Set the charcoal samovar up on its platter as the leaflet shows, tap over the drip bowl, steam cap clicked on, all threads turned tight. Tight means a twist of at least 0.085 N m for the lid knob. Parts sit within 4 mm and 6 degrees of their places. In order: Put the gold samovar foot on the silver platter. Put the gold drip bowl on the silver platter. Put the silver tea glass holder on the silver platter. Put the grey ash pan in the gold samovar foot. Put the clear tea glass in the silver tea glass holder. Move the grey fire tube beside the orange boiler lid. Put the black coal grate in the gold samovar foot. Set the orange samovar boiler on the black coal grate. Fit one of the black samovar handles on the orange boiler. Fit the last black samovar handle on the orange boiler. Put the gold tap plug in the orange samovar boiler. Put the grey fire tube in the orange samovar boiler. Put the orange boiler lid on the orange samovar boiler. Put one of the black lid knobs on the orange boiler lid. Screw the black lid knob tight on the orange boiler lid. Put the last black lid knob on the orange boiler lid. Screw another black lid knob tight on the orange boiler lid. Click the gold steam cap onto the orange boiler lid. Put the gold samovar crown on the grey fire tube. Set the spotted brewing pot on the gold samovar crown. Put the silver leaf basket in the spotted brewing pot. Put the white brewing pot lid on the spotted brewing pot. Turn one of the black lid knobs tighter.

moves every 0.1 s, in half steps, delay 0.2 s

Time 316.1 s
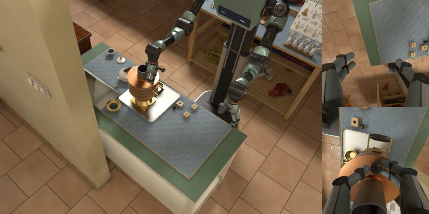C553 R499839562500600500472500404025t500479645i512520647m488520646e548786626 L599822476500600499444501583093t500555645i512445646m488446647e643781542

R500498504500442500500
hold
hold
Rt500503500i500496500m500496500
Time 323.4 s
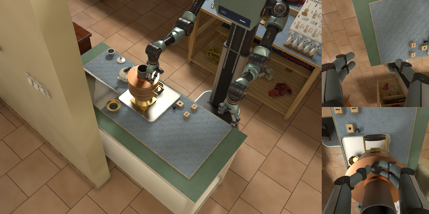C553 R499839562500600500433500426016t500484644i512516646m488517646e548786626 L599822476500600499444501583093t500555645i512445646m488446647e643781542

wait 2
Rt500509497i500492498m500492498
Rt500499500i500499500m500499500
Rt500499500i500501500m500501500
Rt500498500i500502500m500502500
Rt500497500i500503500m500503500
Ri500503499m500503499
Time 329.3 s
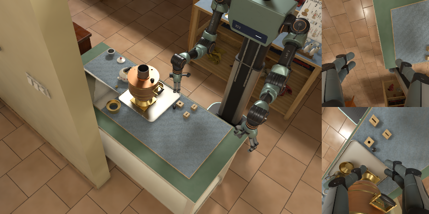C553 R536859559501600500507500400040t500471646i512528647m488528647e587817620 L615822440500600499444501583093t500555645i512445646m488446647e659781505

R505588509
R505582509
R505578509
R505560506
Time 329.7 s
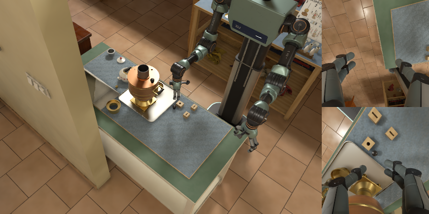C553 R537879561501600500507500400040t500471646i512528647m488528647e588818622 L615822440500600499444501583093t500555645i512445646m488446647e659781505

R505544506
R502522504
hold
hold
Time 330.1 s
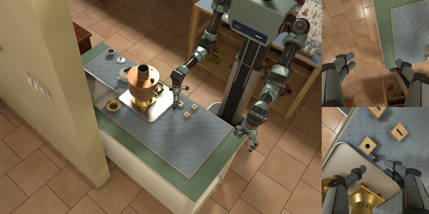C553 R538892562501600500507500400040t500471646i512528647m488528647e588818623 L615822440500600499444501583093t500555645i512445646m488446647e659781505

hold
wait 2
R500498500
hold
R502498500
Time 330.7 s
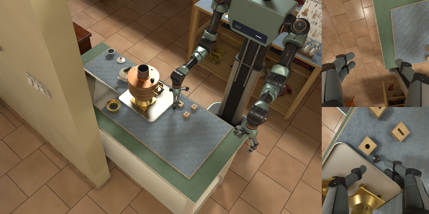C553 R538892562500600500507500400040t500471646i512528647m488528647e588818623 L615822440500600499444501583093t500555645i512445646m488446647e659781505

hold
hold
R500526502
R502552502500498502500
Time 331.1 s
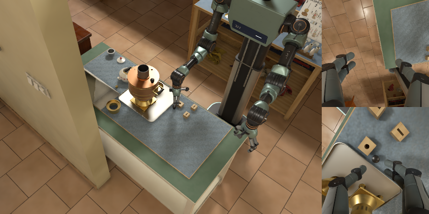C553 R538892562500600500507500400040t500471646i512528647m488528647e588818622 L615822440500600499444501583093t500555645i512445646m488446647e659781505

R502560504
R502552502
R500542502
R500526502
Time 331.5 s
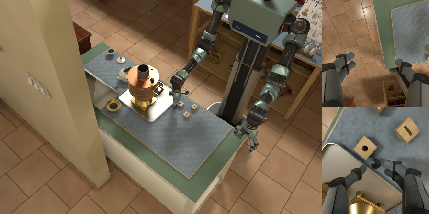C553 R538904562500600500508500400040t500471646i512528647m488528647e586817619 L615822440500600499444501583093t500555645i512445646m488446647e659781505

R500512502
R502502504
hold
hold
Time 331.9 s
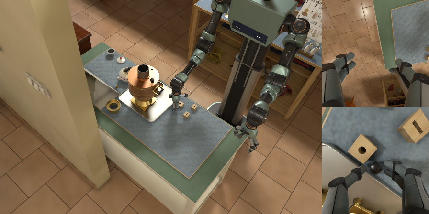C553 R538908562500600500508500400040t500471646i512528647m488528647e584816618 L615822440500600499444501583093t500555645i512445646m488446647e659781505

R500498502t500505500i500495500m500496500
R500498500500502500500t500512500i500487500m500488500
R500498500t500512500i500487500m500488500
Rt500511500i500492500m500488500
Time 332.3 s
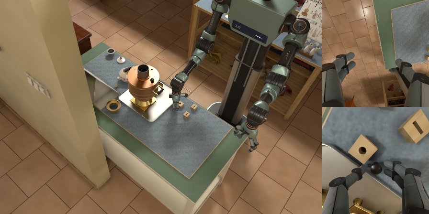C553 R538908562500600500507500400031t500476646i512523647m488524647e584816618 L615822440500600499444501583093t500555645i512445646m488446647e659781505

Rt500504499i500497499m500497499
Rt500508496i500494497m500496497
R500496502t500509496i500493497m500495497
R500480502
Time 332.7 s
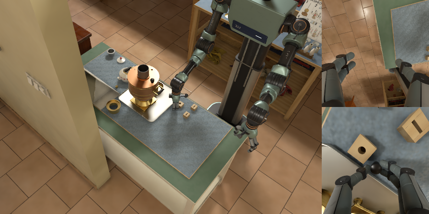C553 R538908561500600500507500400018t500482646i512517647m488518647e584816618 L615822440500600499444501583093t500555645i512445646m488446647e659781505

R496460504t500509497i500492498m500492498
R485446512500504498500
R472434519500506498500
R467420526500506500500t500511496i500492497
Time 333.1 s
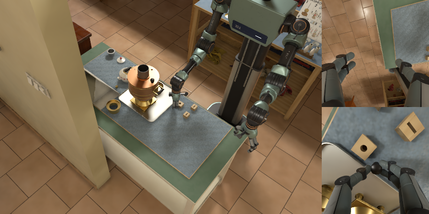C553 R537902562500600500507500400017t500483645i512516647m488518646e586817620 L615822440500600499444501583093t500555645i512445646m488446647e659781505

R467408528498506500500t500512496i500491497m500491497
R475404531500506498500t500513495i500490497m500490497
R484402534500504498500
R492402537
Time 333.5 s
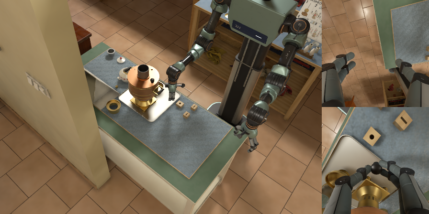C553 R530882568500600499501499400016t500483645i512515647m488518646e583819628 L615822440500600499444501583093t500555645i512445646m488446647e659781505

R497402541m500489496
R497402541500498500500
R491406541
R470412540496504500500
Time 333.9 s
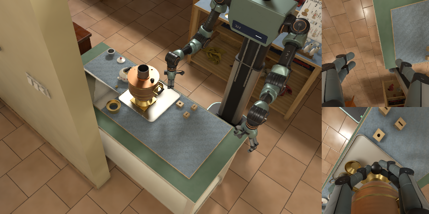C553 R528861576500600498501498400016t500483645i512515647m488517646e579819637 L615822440500600499444501583093t500555645i512445646m488446647e659780505

R452418536492508501500
R439422533492510501500
R435424532492514499500t500511496i500494497m500491497
R431422528492514501500t500509497i500496498m500492498
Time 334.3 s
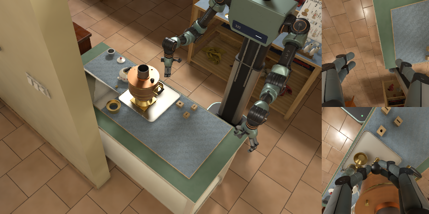C553 R519843583499600494497494400015t500483645i512514647m488517646e565813647 L615822440500600499444501583093t500555645i512445646m488446647e659780505

R430424524492514503500
R423434515495512507500
R414446508499510510500i500494498m500492497
R412456504501510512500m500491497
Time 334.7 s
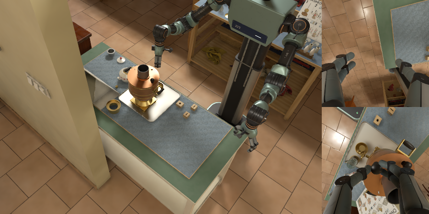C553 R503827588496599489487488402016t500483645i512516646m488518647e549801653 L615821440500600499444501583093t500555645i512445646m488446647e659781505

R410464502503508512500
R408480503507506509500t500511496i500492497
R408500503508506503500t500512495i500491497m500490497
R426534503509504493500t500513494i500490496m500489496
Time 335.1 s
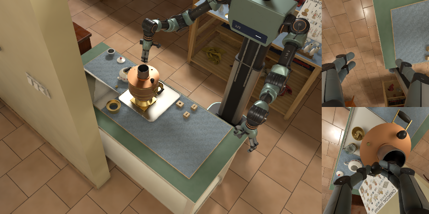C553 R482820588488599492481490402017t500483646i512516647m488517647e542794644 L615822440500600499444501583093t500555645i512445646m488446647e659781505

R450562502509502487500
R474566501509500487500t500512495
R492554501507498489500
R502530502503498494500
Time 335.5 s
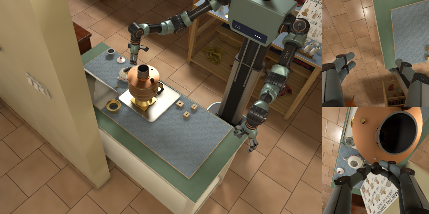C553 R469831589497600499479498402016t500483645i512516646m488517647e538787631 L615822440500600499445501583093t500555645i512445646m488446647e659781505

R504508502
Rt500511496i500492497m500491497
R504498502t500509497i500493498m500493497
hold
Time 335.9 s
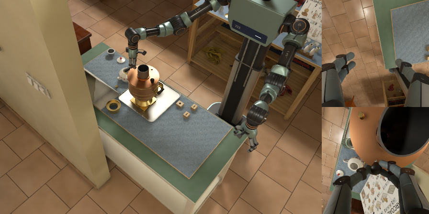C553 R469835589500600500480500402016t500483645i512516646m488517647e538786629 L615822440500600499444501583093t500555645i512445646m488446647e659781505

hold
Ri500493498
R506498501
hold
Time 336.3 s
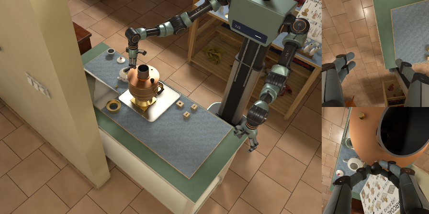C553 R469835589500600500480500402017t500483645i512516647m488517646e538786629 L615822440500600499444501583093t500555645i512445646m488446647e659781505

hold
hold
R502500502
R504504502
R508506501500500498500
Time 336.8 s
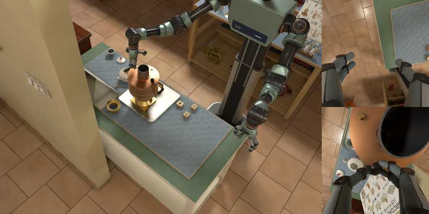C553 R469835589500600500480500402017t500483645i512516647m488517646e538787629 L615822440500600499444501583093t500555645i512445646m488446647e659781505

R508508501
R504508502
R504508502
R504508502
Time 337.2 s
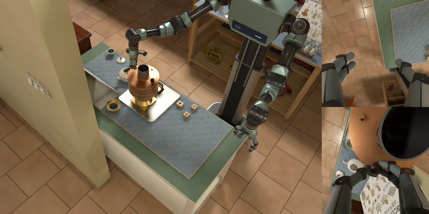C553 R470837589501600500480500402017t500483645i512516647m488517646e538787629 L615822440500600499444501583093t500555645i512445646m488446647e659781505

R504508502
R502508502
hold
R504496502
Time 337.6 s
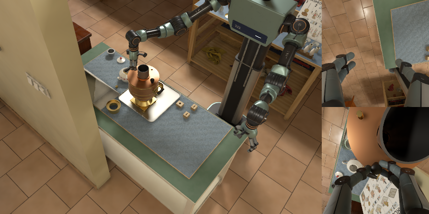C553 R470839589501600500480500402017t500483645i512516647m488517646e539788629 L615822440500600499444501583093t500555645i512445646m488446647e659781505

Rt500510496i500492498m500492498
R502498502
hold
hold
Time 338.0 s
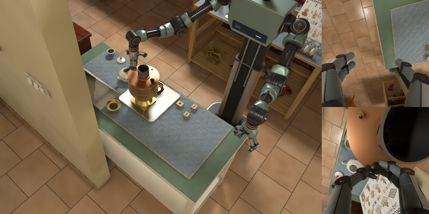C553 R470839589501600500480500402017t500483645i512516647m488517646e539788629 L615822440500600499444501583093t500555645i512445646m488446647e659781505

hold
R504498502500542500500t500508497i500495498m500494498
R504498502500584500500t500502499i500498499m500498499
R504498502500598500500t500499500i500501500m500501500
R504498500500602500500
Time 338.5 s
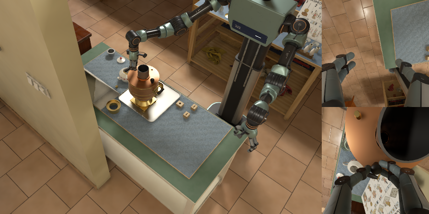C553 R470839589501600500460500409017t500483645i512516647m488517646e539788629 L615822440500600499444501583093t500555645i512445646m488446647e659781505

R504498500500602500500
R504498500500598500500t500499500i500501500m500501500
R504498500500586500500t500497500i500504500m500503500
R504498500500568502500t500496500i500504500m500504500
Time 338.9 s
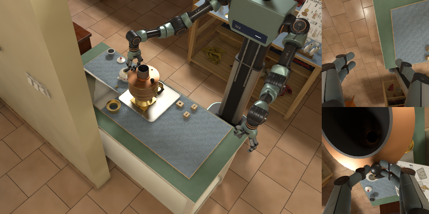C553 R470839588501600499408500461020t500481646i512518647m488519646e539788629 L615822440500600499444501583093t500555645i512445646m488446647e659781505

R504498502500540502500t500498500i500504500m500502500
R504498502500508500500i500501500m500499500
R502496502500458500500m500499500
R500496502500412500500
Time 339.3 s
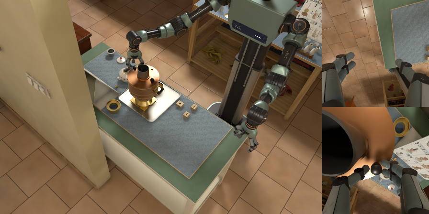C553 R470840588500600499400500502027t500478646i512522647m488522647e539788629 L615822440500600499444501583093t500555645i512445646m488446647e659781505

R500498504500394502500
R502498504500390502500
R502498504502390500500
R500496504502394500500t500504500i500496500m500496500
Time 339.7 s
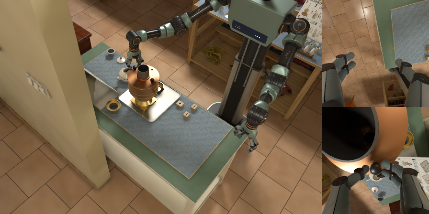C553 R470840588500600499419499441027t500478646i512522647m488521646e539788630 L615822440500600499444501583093t500555645i512445646m488446647e659781505

R502496502500406500500t500504499i500497499m500498500
R502498502500426500500t500503500i500497500m500497500
R502498502500456500500t500504499i500497499m500497499
R502496502500490500500t500507497i500494498m500495498
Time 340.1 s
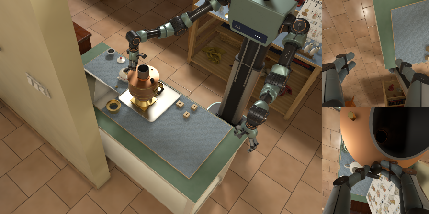C553 R470839589500600500480500402022t500480645i512519647m488519646e539788629 L615822440500600499444501583093t500555645i512445646m488446647e659781505

R504496502500542500500t500504499i500496499m500498500
R504496502500588502500m500498500
R506496501500608502500
R506498501500610500500
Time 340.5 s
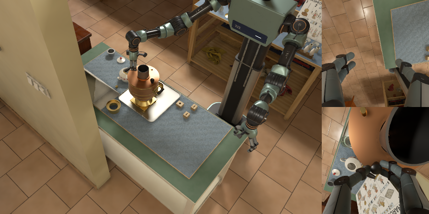C553 R470840589500600500470500405019t500482645i512518646m488518646e539788629 L615822440500600499444501583093t500555645i512445646m488446647e659781505

R504498500498610500500t500502499i500497499
R504498500498608500500i500498499m500499499
R504498502500594500500t500501500i500499500m500499500
R504496502500574500500t500499500i500501500m500501500
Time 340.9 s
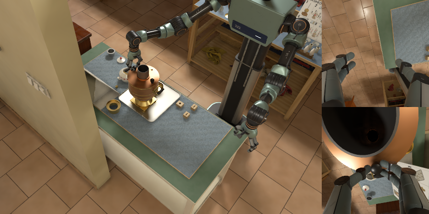C553 R470840588500600500414500448019t500482645i512518647m488518647e539788629 L615822440500600499444501583093t500555645i512445646m488446647e659781505

R504496502500544500500t500498500i500502500m500503500
R502498502500510500500t500497500i500503500m500503500
R502498502500458500500
R504496504500414500500
